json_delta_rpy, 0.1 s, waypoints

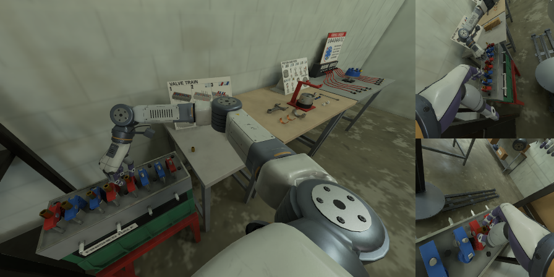R 521 -16 122, 0 0 -100, -45 89 0, 12, tips 15 28 125, 15 65 125, 7 44 74, -10 40 65, -22 39 59. L 410 285 320, 1 0 -100, -34 94 0, 96, tips 15 12 123, 21 -106 124, 4 -106 125, -13 -107 122, -28 -104 102. Base. Head -40 40. Camera 115 -54 549, 59 -49 -65, -64 -77 0

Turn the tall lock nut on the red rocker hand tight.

{"right": {"position": {"x": 0.1, "y": 0.6, "z": -0.5}, "rotation": {"roll": -0.2, "pitch": -0.1, "yaw": 26.3}, "grip": 0.11, "thumb": {"thumb_x": 0.1, "thumb_y": 2.5, "thumb_z": 0.0}, "index": {"index_x": 0.6, "index_y": -1.1, "index_z": -0.1}, "middle": {"middle_x": -0.1, "middle_y": -0.4, "middle_z": -0.4}, "ring": {"ring_x": -0.1, "ring_y": 0.7, "ring_z": -0.9}, "little": {"little_x": 0.1, "little_y": 0.9, "little_z": -1.2}}, "left": {"position": {"x": 0.4, "y": -0.5, "z": 0.0}}, "base": {"forward": 0.0, "left": 0.2, "turn_left": 0.0}, "head": {"pan": 0.2, "tilt": 0.1}}
